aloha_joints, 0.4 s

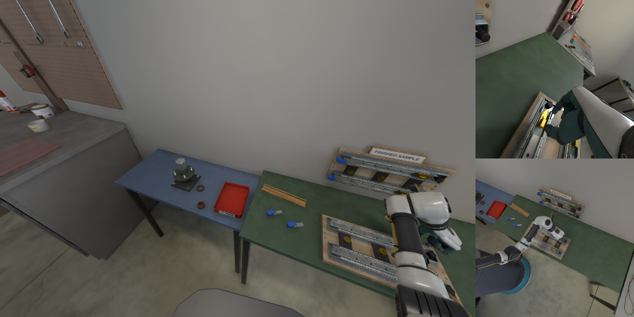R joints 32 31 60 -11 -91 83, 458 -597 91, 0 0 -100, -17 -98 0, 12, tips 15 28 124, 15 67 126, 7 42 71, -10 41 62, -21 39 59. Torso joints 445. Base. Camera 76 12 698, 75 16 -64, 20 -98 0
[0.555, 0.534, 1.046, -0.199, -1.591, 1.451, 0.12, 0.015, 0.028, 0.124, 0.015, 0.067, 0.126, 0.007, 0.042, 0.071, -0.010, 0.041, 0.062, -0.021, 0.039, 0.059, 0.445, 0.000, 0.000, 0.000]

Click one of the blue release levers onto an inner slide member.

[0.511, 0.527, 1.127, -0.192, -1.624, 1.443, 0.32, 0.015, 0.015, 0.124, 0.015, 0.079, 0.126, 0.006, 0.043, 0.074, -0.010, 0.041, 0.066, -0.021, 0.039, 0.059, 0.445, 0.000, 0.000, 0.000]
